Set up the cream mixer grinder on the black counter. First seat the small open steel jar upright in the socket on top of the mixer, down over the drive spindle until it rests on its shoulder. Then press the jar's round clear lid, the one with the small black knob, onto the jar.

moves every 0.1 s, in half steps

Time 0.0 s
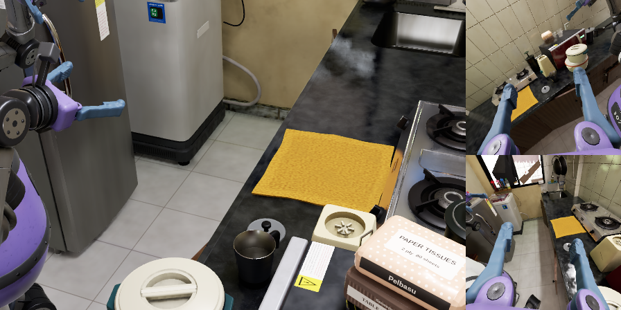C535 R440618474541526587579537451100e401674389 L401623579572518433431517430100e343681654

hold
R503500500
R510504502500502503500
R522512505499502508500e513498502
R539520509499504514500e522496505
R553528513499506517500e531494508
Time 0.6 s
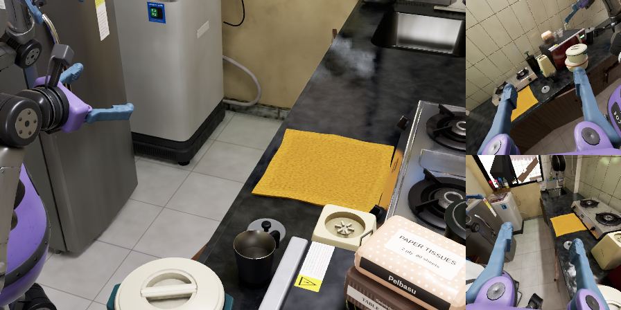C535 R446621475541529586576542450100e403673390 L401623579572519433431517430100e343681654

R562538518497508521500e533494509
R573550522495510525500e539490512
R581562528490512529500e544490512
R586576534488514529500e551492517
R588590539483516530500e554490520
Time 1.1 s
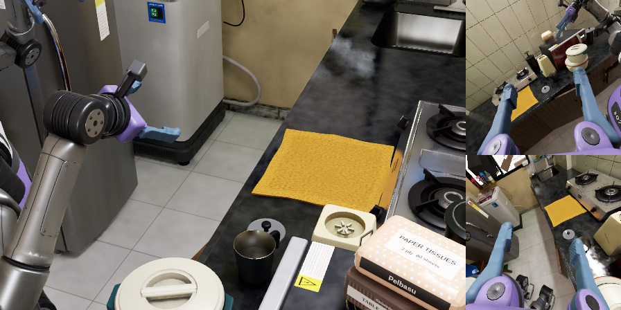C535 R464634481540543581561554441100e415671393 L401623579572519433431517430100e343681654

R585600538482518531500e553486523
R580612540478520529500e556486526 Le502500499
R573622538472522526500e556484529
R565624534470522523500e553480529
R557628528467522520500
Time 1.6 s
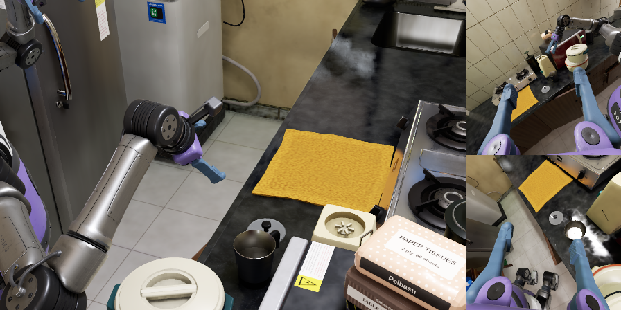C535 R488668493537572559531550419100e430667401 L401623579572519433431517430100e343681654

R548626520466520516500
R540620511465520511500e545488535
R533610501465518506500e538482533 Le498500501
R526600494467516501500e531482531
R525590487467514499500e530484530
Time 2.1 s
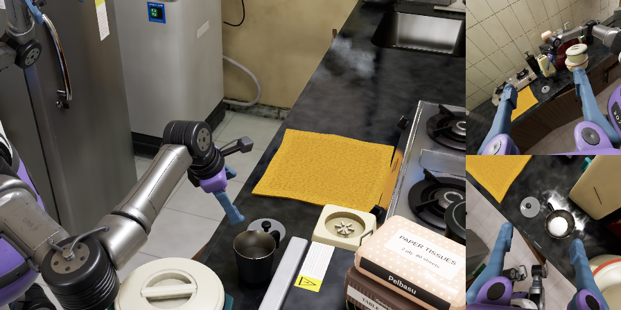C535 R498699495538589526512524404100e442663410 L401623579572518433431517430100e343681654

R520578486470512499500e527482529
R514564486476510497500e521488522
R511546485482506497500e517492520
R508534485485504497500e512492514
R507522489490504498500e508496509
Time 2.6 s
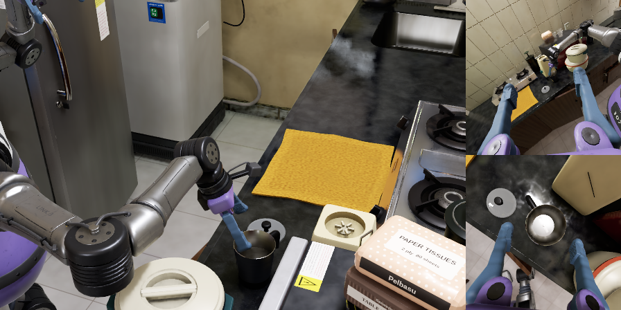C535 R503715492541591505504503400100e448659416 L401623579572519433431517430100e343681654

R502510496496502498500e503498503
hold
hold
hold
R510516499
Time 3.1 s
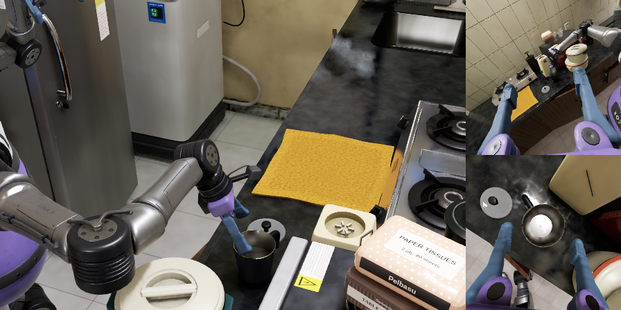C535 R503717491542591502503500400100e448659417 L401623579572518433431517430100e343681654

R520532499
R523540499
R521542500
R517536501
R513526500
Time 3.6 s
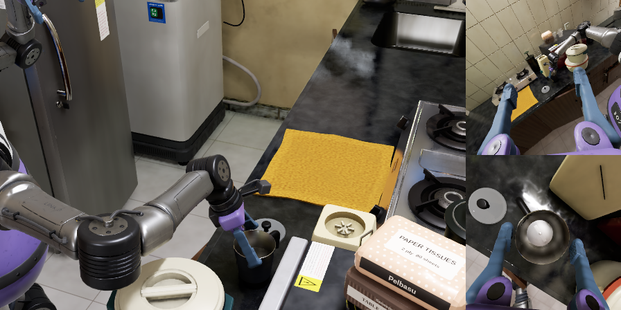C535 R509727491542591501503500400100e451660420 L401623579572519433431517430100e343681654

R507516499
R503508500
hold
hold
R500500500500500500460
R500500500500500500460
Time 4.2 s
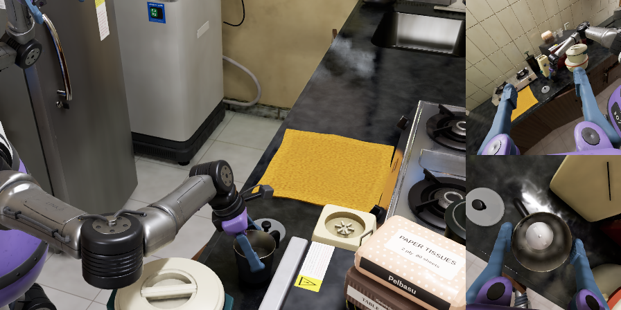C535 R510729491542591502503500400100e451661420 L401623579572518433431517430100e343681654

R500500500500500500460
R500500500500500500460
R500500500500500500490
R500500500500500500490
R500500500500500500490
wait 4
R500486500
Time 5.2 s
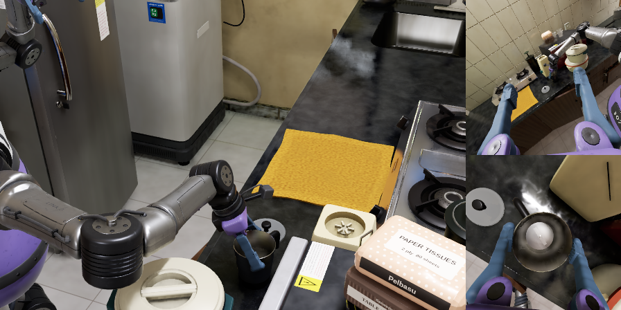C535 R510729491542591502503500400095e451661420 L401623579572518433431517430100e343681654

R500468500
R500444500
R502426499
R506412498e493478495
R510404497
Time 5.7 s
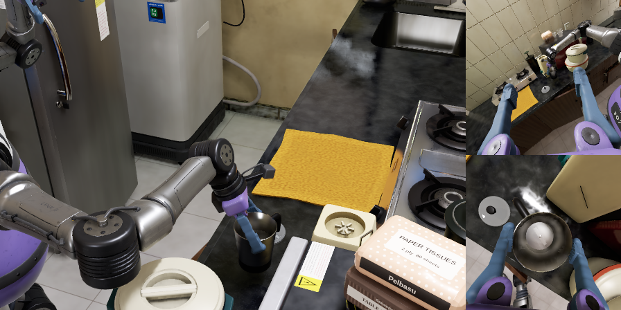C535 R510713490542591502503500400095e450658419 L401623579572519433431517430100e343681654

R513400494
R516402491
R519402492
R522404489
R525406487e503466516
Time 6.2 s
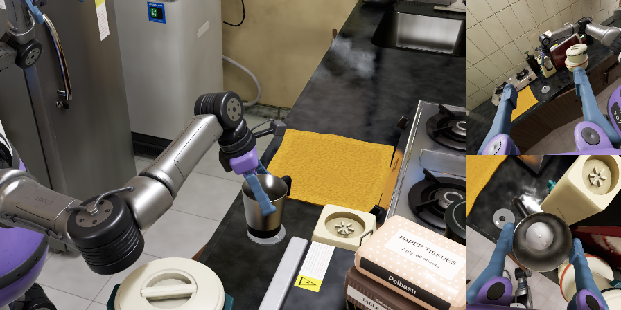C535 R515686488541591501503500400095e450652421 L401623579572518433431517430100e343681654

R528408487
R528414487
R527428488
R521448490
R515466493
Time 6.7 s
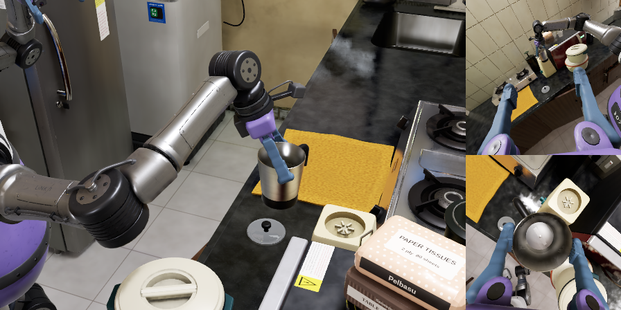C535 R522665484541591502503500400095e451644426 L401623579572519433431517430100e343681654

R507482496
hold
hold
R512498493
R530498483
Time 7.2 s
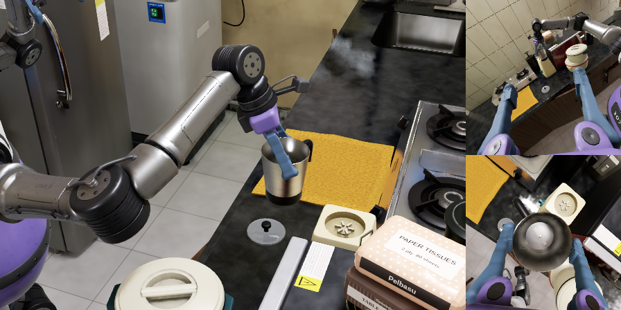C535 R525663483542591501503500400095e452643427 L401623579572518433431517430100e343681654

R549498474
R564498467
R574498461e513488528
R577500458e514484535
R571508461e517492538
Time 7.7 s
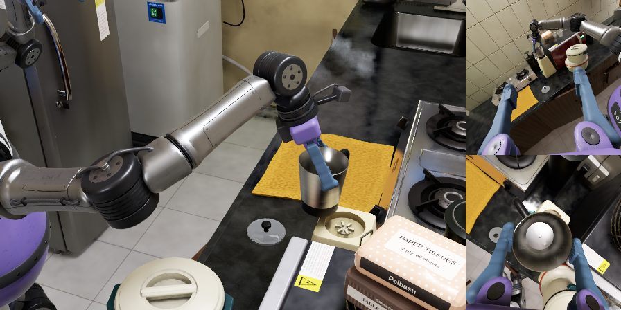C535 R543663474541591502503500400095e455641434 L401623579572519433431517430100e343681654

R561514467e518502537
R542520478
R522524489
R507522496
R500520500
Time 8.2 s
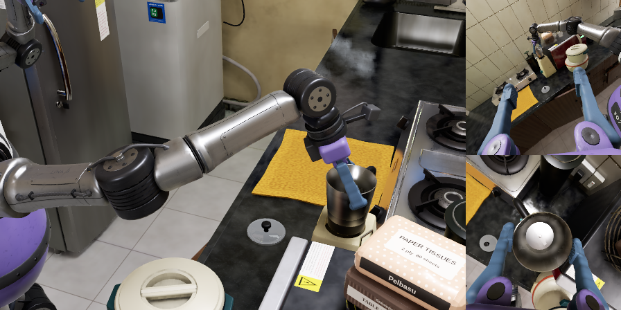C535 R553670469542591501503500400095e458642440 L401623579572519433431517430100e343681654

R498518501
R499520498
R499520498
R500516500
R498508501
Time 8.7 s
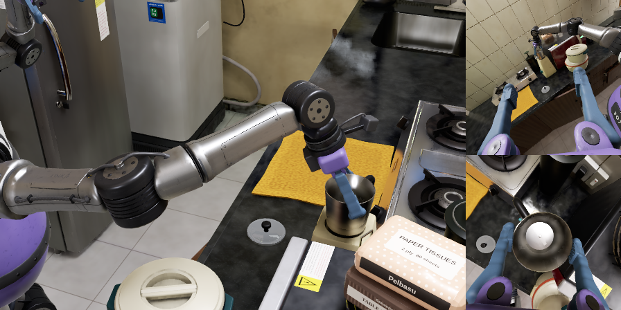C535 R553674469542591501503500400095e458645438 L401623579572518433431517430100e343681654

hold
hold
hold
R501506502500500503510
R500502500
R498500501500500500500
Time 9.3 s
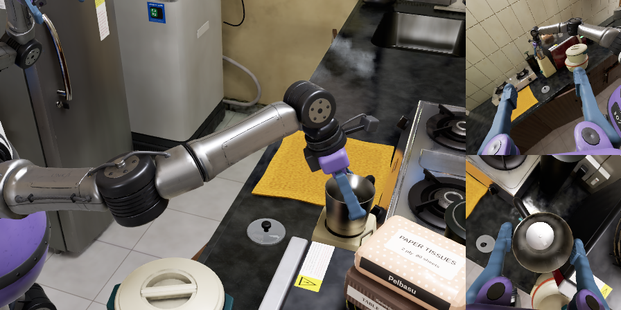C535 R553675469541591501503500400100e458645438 L401623579572519433431517430100e343681654

hold
hold
hold
hold
hold
R494486500
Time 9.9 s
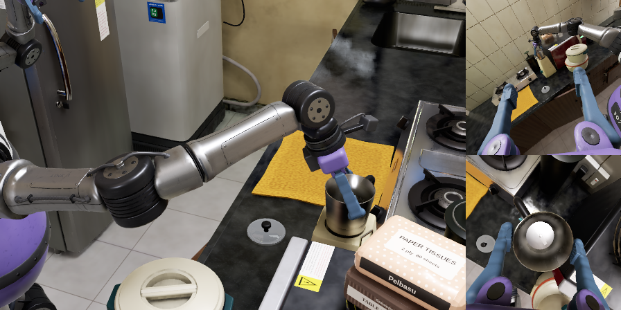C535 R552674469542591501503500400100e458645438 L401623579572518433431517430100e343681654

R487472500
R477456501
R470446507
R455454530500498500500
R441468557500498500460
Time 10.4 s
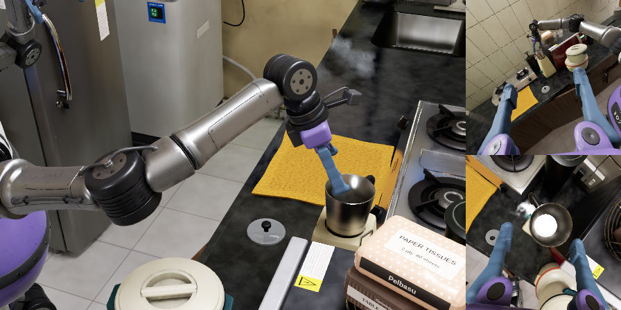C535 R545663472542591502504500400100e456641435 L401623579572518433431517430100e343681654

R438488573500496500460
R438504581500494500460
R439520583501494502460e499496498
R440530581501494502468e500496503
R445542578500494500500
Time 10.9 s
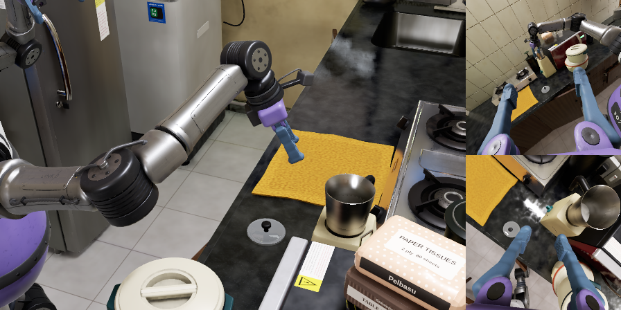C535 R526666495543590504509500400044e455640434 L401623579572518433431517430100e343681654

R448554572500492500500
R453564566501492502500
R457572560501492502500
R461580553500492500500
R466586547500492500500e509516508
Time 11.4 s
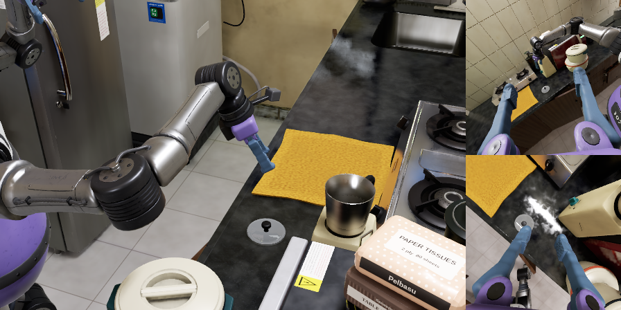C535 R514686512543590506516499401044e457644436 L401623579572519433431517430100e343681654

R469590541501492502500e509516508
R473592539503492500500e512518514
R480596538502494499500e514524517
R487596534500494500500e518526527
R496596532500494500500
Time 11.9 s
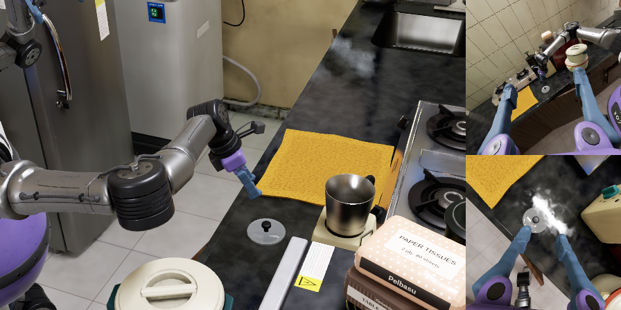C535 R508713523542590509523500403044e461650441 L401623579572519433431517430100e343681654

R505594527502494499500
R514584520
R519568513
R518548509
R514532504
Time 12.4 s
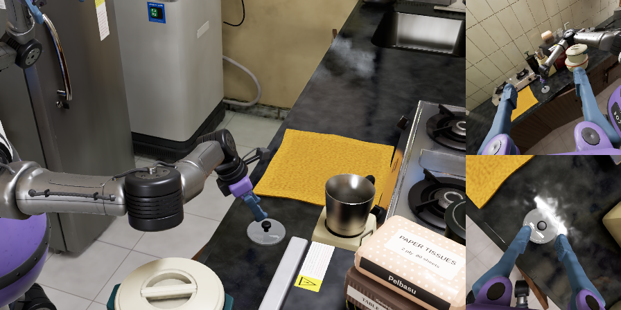C535 R512732527542590511524500403044e465658448 L401623579572519433431517430100e343681654

R507516502
hold
hold
R499500498
hold
R503506500
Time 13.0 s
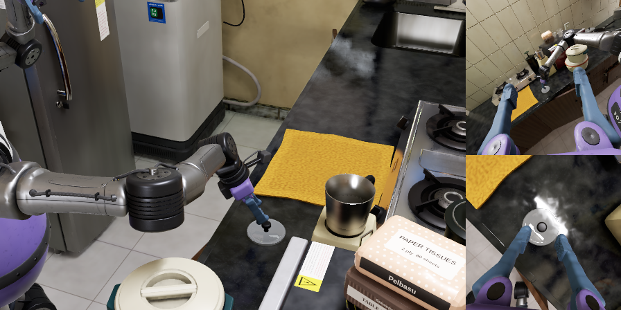C535 R512733527542590511524500403044e465659449 L401623579572518433431517430100e343681654

R508516504e504502515
R515528506e505504519
R518538506
R517538504
R515528503
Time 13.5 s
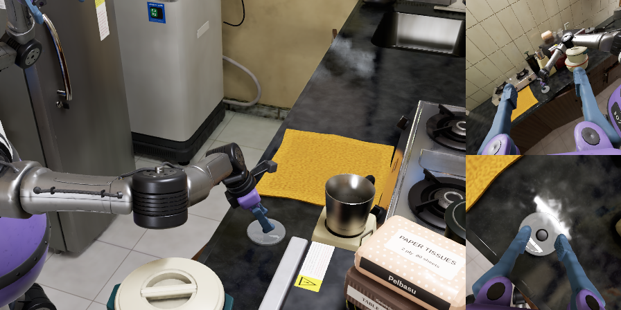C535 R516742529542590511524500403044e466661453 L401623579572519433431517430100e343681654

R511520504
R508516504
R506512500
hold
hold
R500500500500500500460
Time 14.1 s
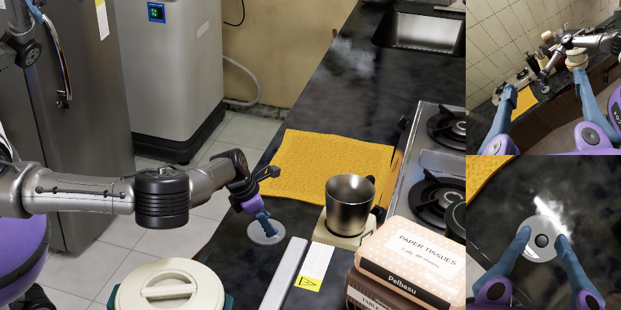C535 R518745529542590511525500403044e467663455 L401623579572518433431517430100e343681654

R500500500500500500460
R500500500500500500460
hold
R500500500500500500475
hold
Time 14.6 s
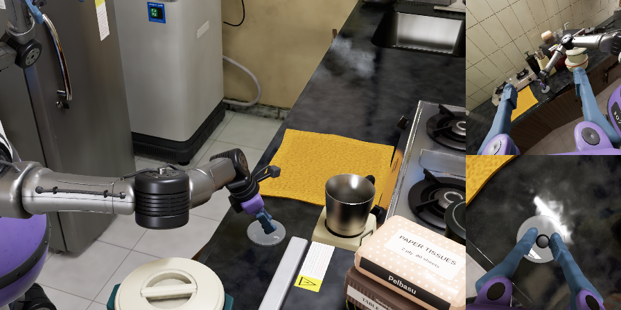C535 R518745529542590511525500403022e467663455 L401623579572518433431517430100e343681654

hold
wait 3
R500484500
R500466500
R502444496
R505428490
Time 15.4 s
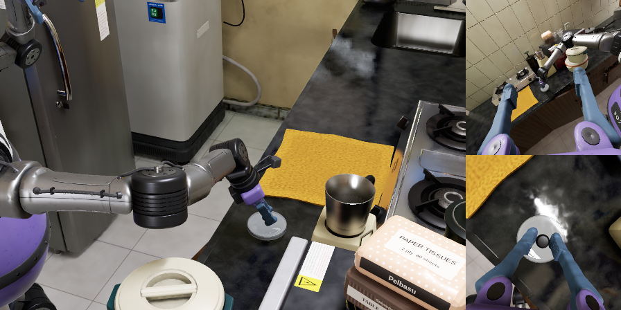C535 R518738529543590511525500403023e466661453 L401623579572518433431517430100e343681654

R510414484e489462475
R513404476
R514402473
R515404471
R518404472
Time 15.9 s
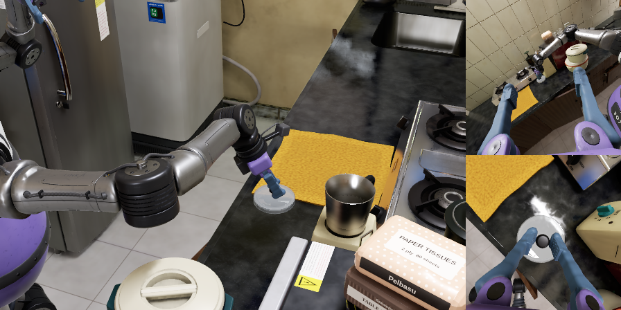C535 R522712522542590511525500403024e463652445 L401623579572518433431517430100e343681654

R518402472
R517402470e488468489
R518404469e488466492
R520406468
R520408465498502501500
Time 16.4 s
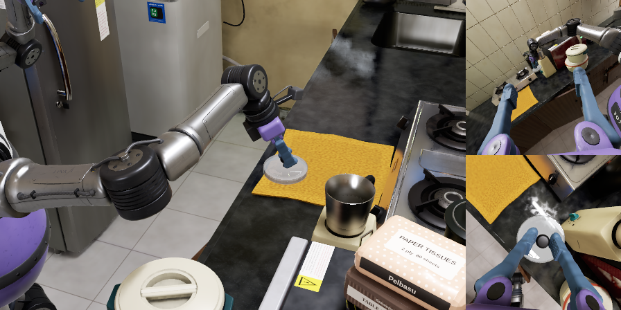C535 R527684514542590511525500403022e459644441 L401623579572518433431517430100e343681654

R523410459
R528412456
R531418447
R535428439
R542446428
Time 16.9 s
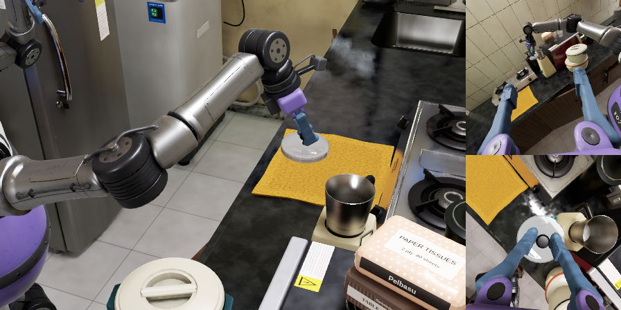C535 R535661500541590511524500403022e458638442 L401623579572518433431517430100e343681654

R545466420
R550486413e495496494
R550498413500502497500
R545504420
R539506431
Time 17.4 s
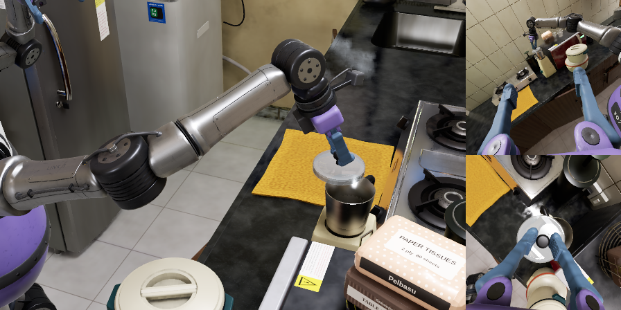C535 R548657477542590511524500403022e457638441 L401623579572518433431517430100e343681654

R530504451
R520500468
R510500484
hold
hold
hold
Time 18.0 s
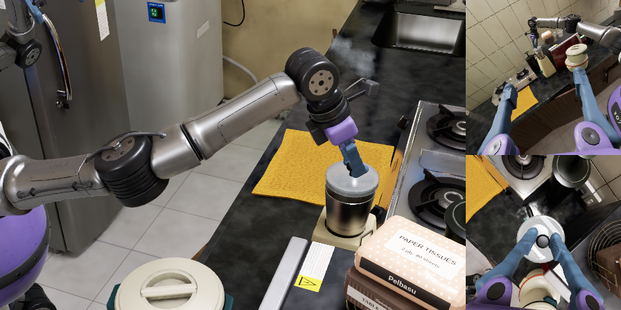C535 R553658469543590510523500403022e458638443 L401623579572519433431517430100e343681654

R498514501
R498526501
R498530501
R500524503
R500522500
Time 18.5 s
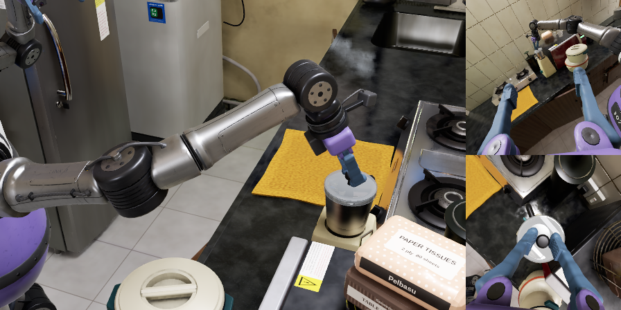C535 R553663469543590510523500403022e458641440 L401623579572519433431517430100e343681654

R501522502
R503530500
R503540500
R504548502
R506556500
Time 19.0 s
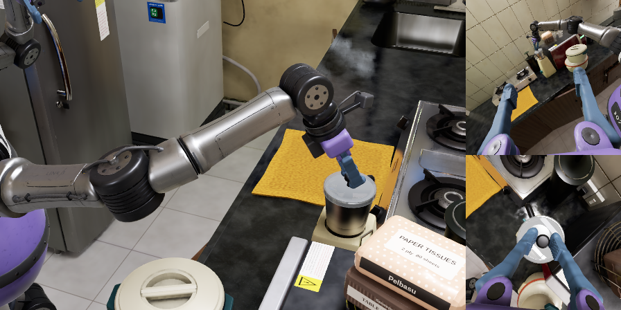C535 R553664469545589510523499403021e458642438 L400623579572518433431518430100e343681654

R506558500
R506556500499500508500
R506544500
R503532500
R503520500
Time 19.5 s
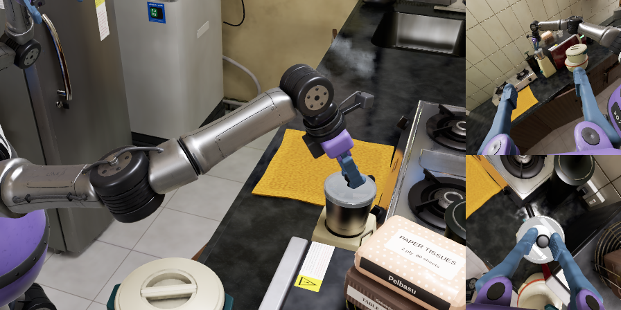C535 R553664469545589511523500403021e458643438 L400623579572518433431517430100e343681654

R500508500
R500500500
R500496500
hold
R498494501
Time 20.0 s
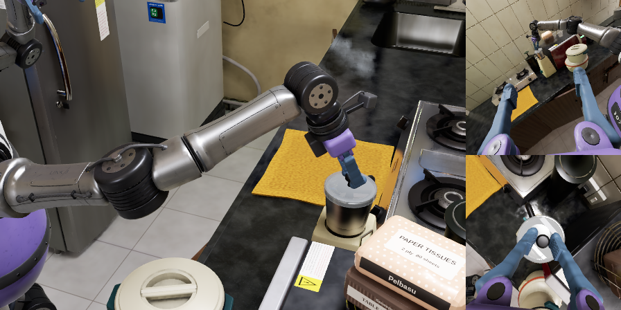C535 R553664469542590510523500403022e458642440 L401623579572519433431517430100e343681654

hold
R498496501
hold
hold
R500502500
R500506500500500500520
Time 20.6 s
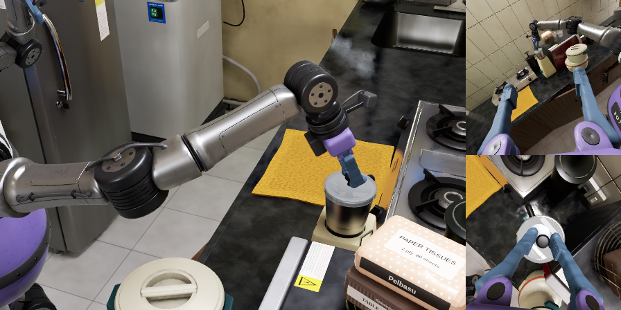C535 R553663469542590510523500403022e458642440 L401623579572519433431517430100e343681654

hold
hold
R502504499
R499500498
R494488500
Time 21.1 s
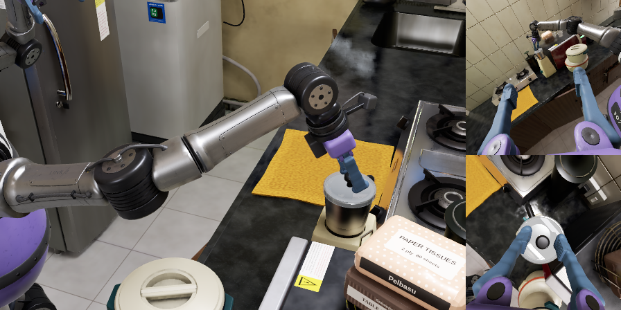C535 R553664469542590510523500403042e458642440 L401623579572519433431517430100e343681654

R489476496
R481464495
R468454493500500500540
R451448489500500500540
R440450485500500500540
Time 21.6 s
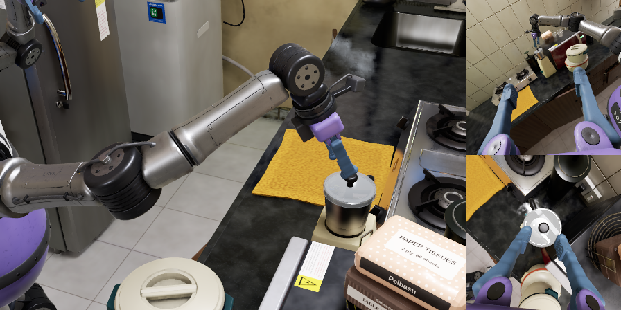C535 R545653467543590510523500403050e455639435 L401623579572518433431517430100e343681654

R437462485500500500540e471494454
R442474486501500502526
R455484490
R472492495
R487498498498500501500
